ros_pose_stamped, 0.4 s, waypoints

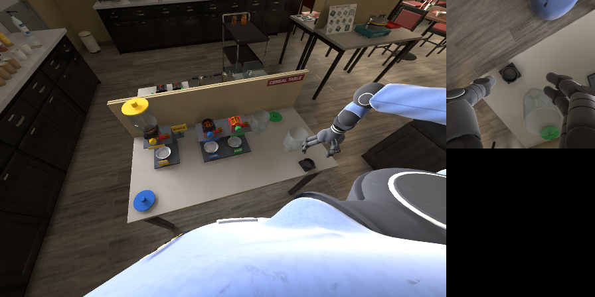R 419 -642 230, -1 1 -100, 54 84 0, 99, tips 0 -62 177, 15 60 178, -15 60 178. Base. Head -15 56. Camera 121 -29 931, 54 -14 -83, -26 -97 -1
pose: {position: {x: 0.4189, y: -0.6417, z: 0.2303}, orientation: {x: -0.284, y: -0.959, z: -0.003, w: 0.005}}
gripper: {position: 0.0991}
thumb: {thumb_x: 0.0000, thumb_y: -0.0617, thumb_z: 0.1766}
index: {index_x: 0.0152, index_y: 0.0600, index_z: 0.1782}
middle: {middle_x: -0.0152, middle_y: 0.0599, middle_z: 0.1781}
base: {forward: 0.0000, left: 0.0000, turn_left: 0.000}
head: {pan: -0.261, tilt: 0.977}

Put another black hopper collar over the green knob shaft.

pose: {position: {x: 0.4383, y: -0.7128, z: 0.0895}, orientation: {x: -0.272, y: -0.962, z: 0.001, w: -0.002}}
gripper: {position: 0.0998}
thumb: {thumb_x: 0.0000, thumb_y: -0.0620, thumb_z: 0.1765}
index: {index_x: 0.0152, index_y: 0.0604, index_z: 0.1782}
middle: {middle_x: -0.0152, middle_y: 0.0603, middle_z: 0.1780}
base: {forward: -0.0002, left: -0.0001, turn_left: 0.000}
